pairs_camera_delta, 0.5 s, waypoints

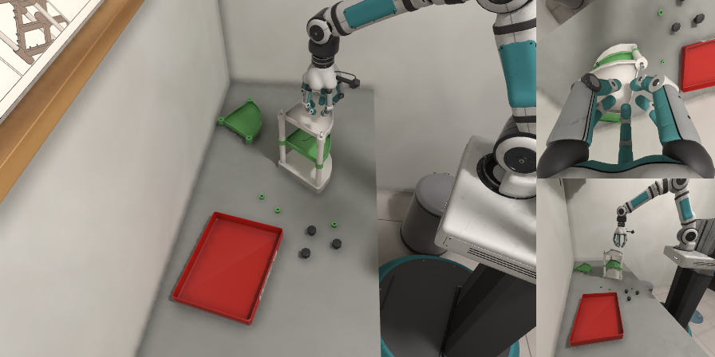R 152 -211 1170, 5 65 76, -100 5 2, 33, tips 0 -24 146, 23 -7 146, 14 20 146, -14 20 147, -24 -7 147. Base. Camera 1110, -5 -64 -77

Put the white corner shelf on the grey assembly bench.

position x=-17 y=-61 z=+36 rotation rx=+0.5 ry=-0.1 rz=+0.0 grip=-1 thumb thumb_x=+0 thumb_y=+0 thumb_z=+0 index index_x=+0 index_y=+0 index_z=+0 middle middle_x=+0 middle_y=+0 middle_z=+0 ring ring_x=+0 ring_y=+0 ring_z=+0 little little_x=-1 little_y=+0 little_z=+0 | base forward=+0 left=+0 turn_left=+0.0
